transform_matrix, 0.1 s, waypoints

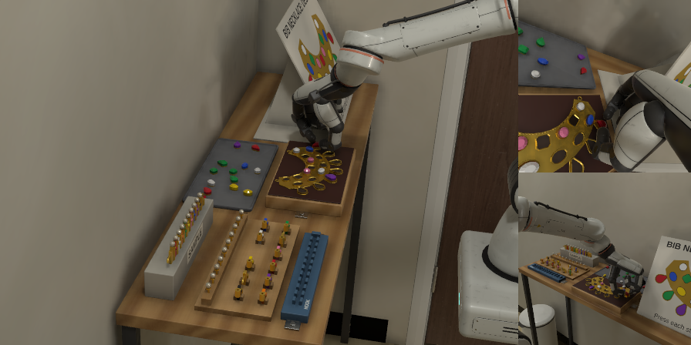R 511 -108 885, -12 -14 -98, 73 -68 0, 6, tips 24 46 154, 25 85 157, 9 63 95, -14 58 85, -31 58 77. Base. Camera 338 1573 1685, 16 -87 -46, -98 -19 4
matrix: 0.667 0.735 -0.122 0.511 0.722 -0.678 -0.138 -0.108 -0.184 0.005 -0.983 0.885; gripper: 0.006; thumb: 0.024 0.046 0.154; index: 0.025 0.085 0.157; middle: 0.009 0.063 0.095; ring: -0.014 0.058 0.085; little: -0.031 0.058 0.077
base: 0.000 0.000 0.000

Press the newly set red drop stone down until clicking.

matrix: 0.667 0.735 -0.121 0.511 0.722 -0.678 -0.139 -0.108 -0.184 0.005 -0.983 0.885; gripper: 0.007; index: 0.025 0.087 0.157; middle: 0.009 0.061 0.103; ring: -0.014 0.057 0.091; little: -0.031 0.057 0.078
